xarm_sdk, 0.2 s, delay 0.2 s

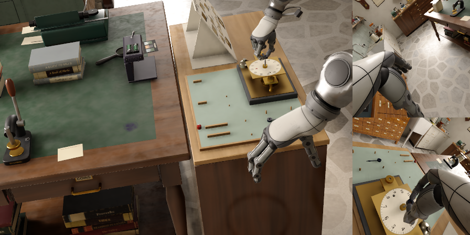R 478 -667 128, -1 -2 -100, 83 56 -2, 4, tips 17 36 122, 19 64 123, 7 48 67, -11 47 60. L 633 236 435, 0 0 -100, -100 0 0, 104, tips 9 10 133, 25 -112 135, 6 -113 135, -11 -113 131. Base. Camera 830 1005 1172, 1 -80 -60, -99 9 -13
right.set_servo_cartesian([478.3, -667.5, 128.3, -179.0, 0.9, 123.8])
right.set_gripper_position(34)
right.move_thumb(17.3, 36.0, 121.8)
right.move_index(18.7, 64.2, 123.0)
right.move_middle(7.0, 48.5, 67.2)
right.move_ring(-10.7, 46.5, 60.1)
left.set_servo_cartesian([633.2, 236.5, 434.7, 179.9, 0.0, -90.0])
left.set_gripper_position(850)
left.move_thumb(8.8, 10.0, 133.1)
left.move_index(24.9, -112.5, 134.8)
left.move_middle(6.5, -112.6, 135.3)
left.move_ring(-11.3, -113.3, 131.3)
base.move(0.0, 0.0, 0.0)

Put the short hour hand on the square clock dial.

right.set_servo_cartesian([479.4, -668.4, 119.0, -178.6, 1.4, 123.8])
right.set_gripper_position(0)
right.move_thumb(17.3, 41.7, 119.7)
right.move_index(19.5, 59.1, 120.7)
right.move_middle(7.0, 47.7, 67.7)
right.move_ring(-10.7, 45.7, 60.9)
left.set_servo_cartesian([633.2, 236.2, 434.8, 179.8, 0.0, -90.1])
